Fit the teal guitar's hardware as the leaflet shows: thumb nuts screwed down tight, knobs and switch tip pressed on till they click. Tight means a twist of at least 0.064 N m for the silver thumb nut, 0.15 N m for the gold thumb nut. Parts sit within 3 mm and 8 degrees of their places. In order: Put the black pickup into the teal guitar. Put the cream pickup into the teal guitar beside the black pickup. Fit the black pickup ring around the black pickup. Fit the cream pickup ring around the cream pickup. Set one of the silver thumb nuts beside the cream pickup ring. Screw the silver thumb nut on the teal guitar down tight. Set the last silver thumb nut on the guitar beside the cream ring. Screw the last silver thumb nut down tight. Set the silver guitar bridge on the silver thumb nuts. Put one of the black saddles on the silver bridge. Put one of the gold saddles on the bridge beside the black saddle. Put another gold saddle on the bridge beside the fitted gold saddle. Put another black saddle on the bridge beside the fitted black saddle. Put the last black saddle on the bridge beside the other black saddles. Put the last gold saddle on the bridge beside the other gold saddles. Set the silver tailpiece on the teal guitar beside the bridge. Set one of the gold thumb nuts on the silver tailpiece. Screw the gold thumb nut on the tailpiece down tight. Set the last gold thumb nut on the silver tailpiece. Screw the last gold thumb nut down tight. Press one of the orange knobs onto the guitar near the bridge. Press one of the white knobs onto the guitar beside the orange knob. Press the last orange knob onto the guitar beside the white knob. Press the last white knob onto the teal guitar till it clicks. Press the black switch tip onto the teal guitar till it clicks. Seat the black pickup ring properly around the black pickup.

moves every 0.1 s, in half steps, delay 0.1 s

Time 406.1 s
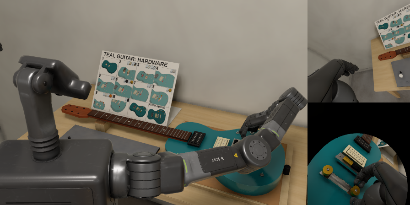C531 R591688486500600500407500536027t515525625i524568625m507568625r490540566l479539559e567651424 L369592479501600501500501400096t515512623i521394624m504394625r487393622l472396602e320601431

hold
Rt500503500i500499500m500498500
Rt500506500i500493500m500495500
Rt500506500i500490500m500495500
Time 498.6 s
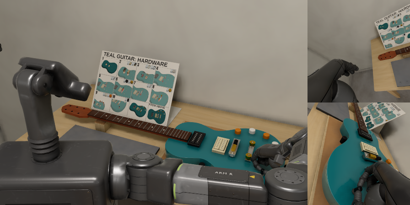C531 R591692448498600503441497581001t518535606i519557607m506545562r490542556l478542551e570629365 L369591478501600501500501400096t515512623i521394624m504394625r487393622l472396602e320601430

R498508501t501508496
R498512501t501509496i501491495
R498514501
R498512501m500500499
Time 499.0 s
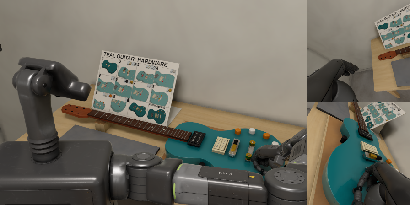C531 R591693448498600503441497581001t518535605i519557607m506545563r490543556l478542551e570629366 L369591478501600501500501400096t515512623i521394624m504394625r487393622l472396602e320601430

hold
R499498503
R498492501
R498490501
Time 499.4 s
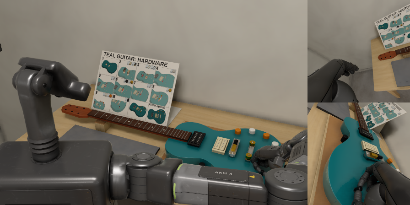C531 R591694448498600503441497581001t518535605i519557607m507545562r490543556l478541551e570630366 L369592478501600501500501400096t515512623i521394624m504394625r487393622l472396602e320601430

hold
hold
hold
Rt500504498i501495497
Rt500500499i500499500
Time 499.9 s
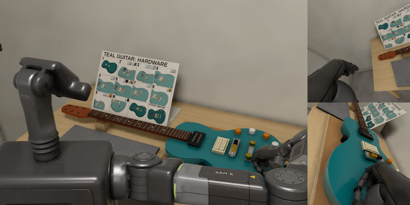C531 R591693448498600503441497581001t518535606i518557608m507545562r490543556l478541551e570629365 L370591478501600501500501400096t515512623i521394624m504394625r487393622l472396602e320601430

Rt500499500i500501500
Rt500499500i500502500
Rt500498500i500502499
Rt500497500i500503500
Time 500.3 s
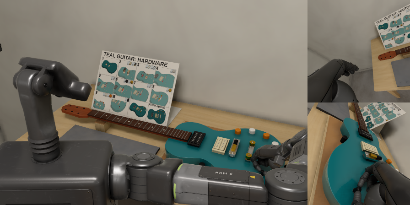C531 R591693448498600503441497581003t518533606i518558608m506545562r490543556l478541551e570629365 L369591478501600501500501400096t515512623i521394624m504394625r487393622l472396602e320601430

Rt500493500i499507500m500499504r500498503l501499503
Rt499496500m500498507r500497504
Rm500499508r500498507l501498506
Rm500500507
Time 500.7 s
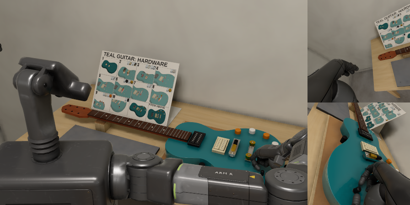C531 R591693448498600503441497581012t518528606i517565608m507543568r490541559l478540554e570629365 L369592478501600501500501400096t515512623i521394624m504394625r487393622l472396602e320601430

R496496502m500500505r500500504l500500503
R496492502r500500502l500500502
R498486501r500500502l500500502
R500482500r500500502
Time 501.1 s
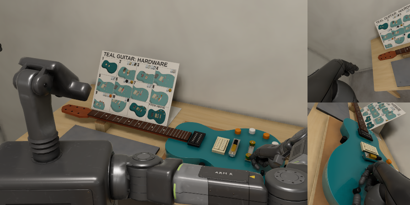C531 R590692448498600503441497581012t517528606i517566608m507543574r490540564l478539558e570629365 L370592478501600501500501400096t515512623i521394624m504394625r487393622l472396602e320601430

R498476501
R498474501
R498476501
Rm500500501
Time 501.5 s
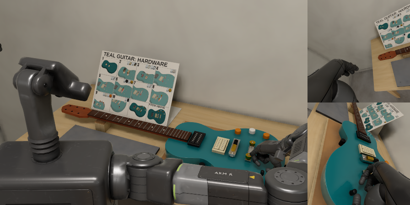C531 R590688448498600503441497581012t517528606i517566608m507543574r490540566l478539559e569629365 L369591478501600501500501400096t515512623i521394624m504394625r487393622l472396602e320601430

hold
hold
hold
R496476502
R496452500t500498500i500503499
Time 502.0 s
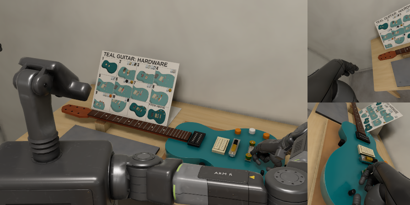C531 R591687448498600503441497581011t517528606i517566608m507543574r490540566l478539559e569629365 L370591478501600501500501400096t515512623i521394624m504394625r487393622l472396602e320601430

R496426495t499492500i499508499
R494414487t498488502i498513501
R487406473t497484509i498513508
R480408459i499509508
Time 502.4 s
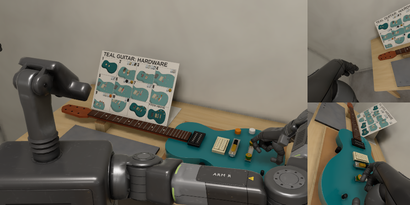C531 R590674447498600503441497581023t516521607i516573608m507543575r490540566l478539559e568627363 L369592478501600501500501400096t515512623i521394624m504394625r487393622l472396602e320601430

R475418450i500506506
R473430449t501498502
R475444454t500500501i500501501
R482456462t501500500
